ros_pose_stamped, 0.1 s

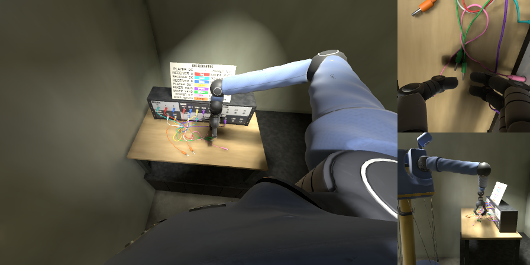R 643 -308 81, -1 -3 -100, 95 -31 0, 21, tips 0 -23 159, 15 21 160, -15 21 160. Head -19 53. Camera 126 -13 852, 57 -20 -80, -32 -95 1
pose: {position: {x: 0.6429, y: -0.3083, z: 0.0808}, orientation: {x: 0.810, y: 0.586, z: -0.010, w: 0.008}}
gripper: {position: 0.0213}
thumb: {thumb_x: 0.0000, thumb_y: -0.0225, thumb_z: 0.1587}
index: {index_x: 0.0152, index_y: 0.0212, index_z: 0.1600}
middle: {middle_x: -0.0152, middle_y: 0.0215, middle_z: 0.1603}
head: {pan: -0.330, tilt: 0.925}

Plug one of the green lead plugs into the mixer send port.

pose: {position: {x: 0.6442, y: -0.3074, z: 0.0666}, orientation: {x: 0.807, y: 0.590, z: -0.027, w: -0.007}}
gripper: {position: 0.0215}
thumb: {thumb_x: 0.0000, thumb_y: -0.0224, thumb_z: 0.1587}
index: {index_x: 0.0152, index_y: 0.0210, index_z: 0.1600}
middle: {middle_x: -0.0152, middle_y: 0.0221, middle_z: 0.1596}
head: {pan: -0.328, tilt: 0.923}
